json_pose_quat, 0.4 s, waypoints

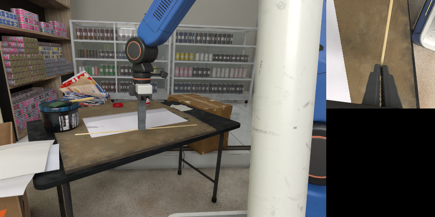R 564 344 61, 0 1 -100, -98 -20 0, 4. Camera -115 324 327, 96 -8 -27, -8 -100 3
{"arm": {"position": [0.564, 0.344, 0.061], "rotation": [0.002, -0.776, 0.631, 0.002], "gripper": 0.004}}

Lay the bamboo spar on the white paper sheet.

{"arm": {"position": [0.692, 0.357, 0.059], "rotation": [0.000, -0.838, 0.546, -0.001], "gripper": 0.000}}
